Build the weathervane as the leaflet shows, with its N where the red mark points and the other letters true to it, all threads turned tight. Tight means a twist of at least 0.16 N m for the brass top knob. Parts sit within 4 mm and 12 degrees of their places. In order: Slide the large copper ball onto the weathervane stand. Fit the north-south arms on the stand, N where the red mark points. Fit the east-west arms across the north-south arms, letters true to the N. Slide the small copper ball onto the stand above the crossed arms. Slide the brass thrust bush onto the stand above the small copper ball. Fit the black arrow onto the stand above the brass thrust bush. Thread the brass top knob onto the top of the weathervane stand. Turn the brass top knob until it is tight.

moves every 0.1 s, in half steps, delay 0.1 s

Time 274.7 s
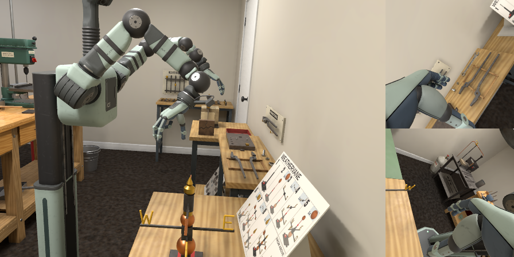C513 R487562489500600499411500455075t512496604i520583605m505583605r491534555e453475510 L526541635500600500402500521081t513510603i518411604m503411605r489410602e438491664

R494498510
R496500502
hold
R496500497500500500500
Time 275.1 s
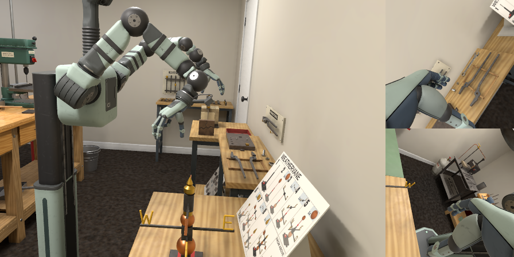C513 R486562491500600500412500452075t512496604i520583605m505583605r491534555e451474511 L527541635500600500402500521081t513510603i518411604m503411605r489410602e438491664

hold
hold
hold
hold
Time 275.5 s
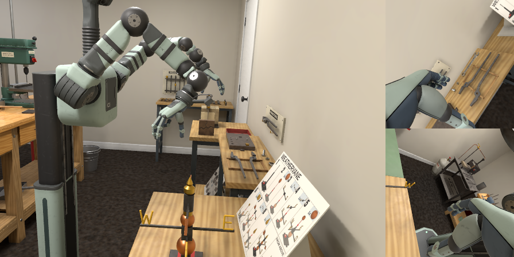C513 R486562491500600500412500452075t512496604i520583605m505583605r491534555e451474511 L527541635500600500402500521081t513510603i518411604m503411605r489410602e438491664

hold
hold
hold
hold
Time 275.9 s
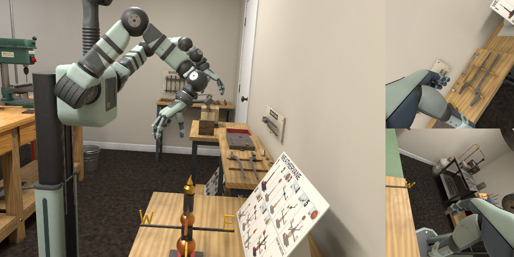C513 R486562491500600500412500452075t512496604i520583605m505583605r491534555e451474511 L527541635500600500402500521081t513510603i518411604m503411605r489410602e438491664

done
